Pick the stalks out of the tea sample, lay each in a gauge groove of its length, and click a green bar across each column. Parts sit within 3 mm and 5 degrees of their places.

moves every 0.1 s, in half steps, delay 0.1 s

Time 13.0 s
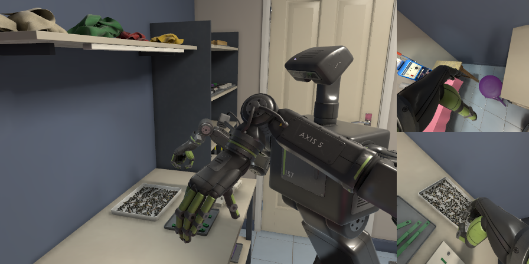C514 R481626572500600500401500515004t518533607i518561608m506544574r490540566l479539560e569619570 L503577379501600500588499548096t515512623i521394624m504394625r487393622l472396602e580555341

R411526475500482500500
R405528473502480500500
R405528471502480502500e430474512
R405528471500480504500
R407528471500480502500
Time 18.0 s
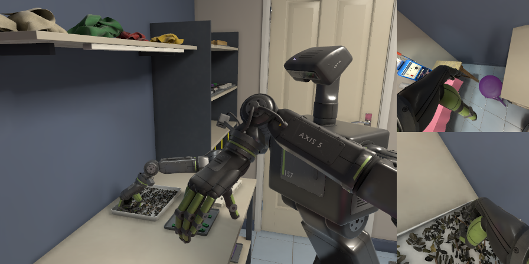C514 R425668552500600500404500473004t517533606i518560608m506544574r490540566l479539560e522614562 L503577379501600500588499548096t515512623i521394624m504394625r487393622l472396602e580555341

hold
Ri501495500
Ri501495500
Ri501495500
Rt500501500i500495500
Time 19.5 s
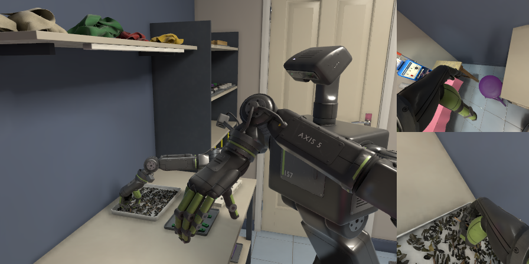C514 R425662552500600500404500473000t517538607i519552608m506544568r491540561l479539555e523611564 L503577379501600500588499548096t515512623i521394624m504394625r487393622l472396602e580555341

hold
Rm500501498r499501499l500501499
hold
hold
R522480511502504500500
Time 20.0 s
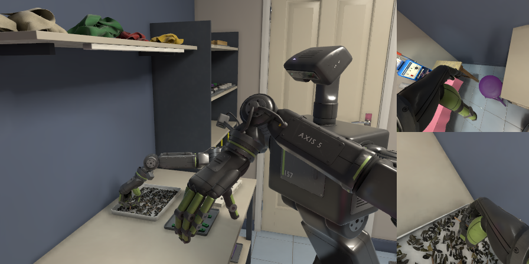C514 R425661552500600500404500473000t517538607i519552608m506545565r490541559l479541553e523611564 L503577378501600500588499548096t515512623i521394624m504394625r487393622l472396602e580555341

R545462523502508500500
R571460534500510500500
R589470543498512500500
R597484549498514500500
R599494549500516498500
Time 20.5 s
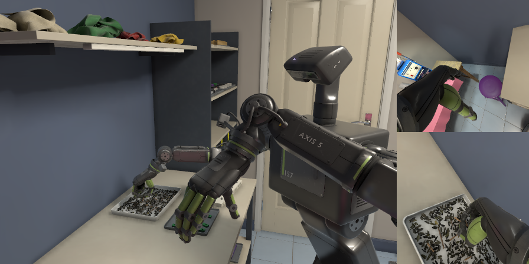C514 R441654560499600500402499482000t517538607i519552608m506545565r490541559l479541553e537609573 L503577379501600500588499548096t515512623i521394624m504394625r487393622l472396602e580555341

R600500551500516498500
R602500551500516498500
R602500553500516498500
R602500551500514498500
R602500551500514500500
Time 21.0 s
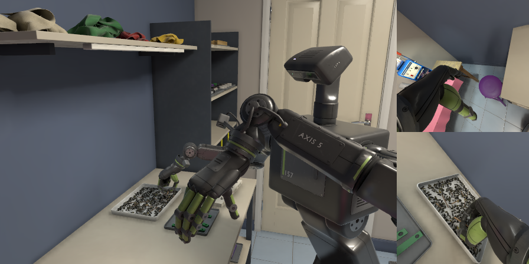C514 R470654576500600500400500497000t518538607i519552608m506545565r490541559l479541553e569614574 L503577378501600500588499548096t515512623i521394624m504394625r487393622l472396602e580555341

R602500551500516500500
R599500549500516498500
R599498549500514498500e575512464
R599498549500514498500e567520452
R599500549500516498500e563514454
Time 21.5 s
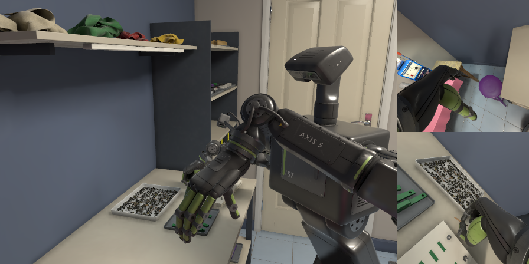C514 R494653588500600500401499510000t518538607i519552608m506545565r490541559l479541553e588616567 L503577379501600500588499548096t515512623i521394624m504394625r487393622l472396602e580555341

R599500549500516500500e553516452
R599500549500514500500e549512455
R599500549500514498500
R597500549500516498500
R593506547500516500500e533500467
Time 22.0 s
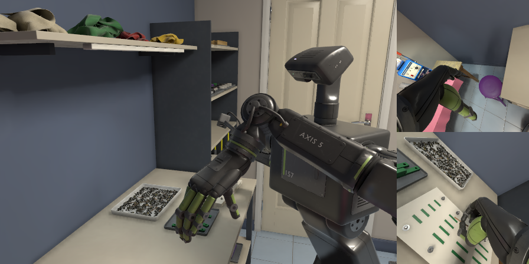C514 R521654602500600500403500524000t518538607i519552608m506545565r490541559l479541553e603618555 L503577379501600500588499548096t515512623i521394624m504394625r487393622l472396602e580555341

R585514544500514500500e517516463
R559526528500508498500e505518474
R528532513500504498500
R508520504
hold
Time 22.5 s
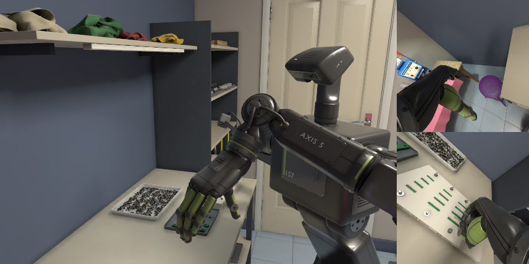C514 R537659610500600500405500533000t518538607i519552608m506545565r490541559l479541553e607621548 L504577379501600500588499548096t515512623i521394624m504394625r487393622l472396602e580555341

R500500498
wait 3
R498498498
hold
R498498498
hold
hold
R500500496
R500502492500498500500
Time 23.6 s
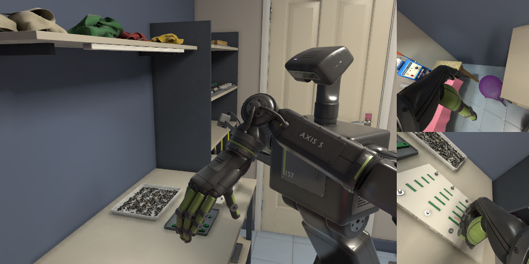C514 R536660610500600500405500533000t518538607i519552608m506545565r490541559l479541553e607621547 L503577379501600500588499548096t515512623i521394624m504394625r487393622l472396602e580555341

R500504490500496500500
R498504490500496500500
R498504490500496500500
R500504492
R500506496
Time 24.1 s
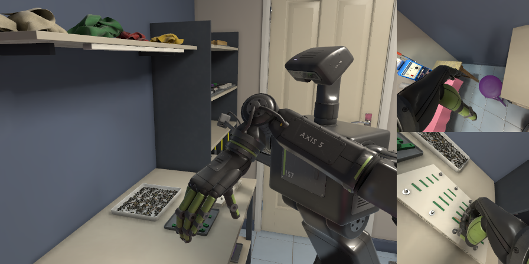C514 R536661608500600500405500530000t518538607i519552608m506545565r490541559l479541553e608622547 L503577379501600500588499548096t515512623i521394624m504394625r487393622l472396602e580555341

R500506498
R500506500
R500498498
R500496498
hold
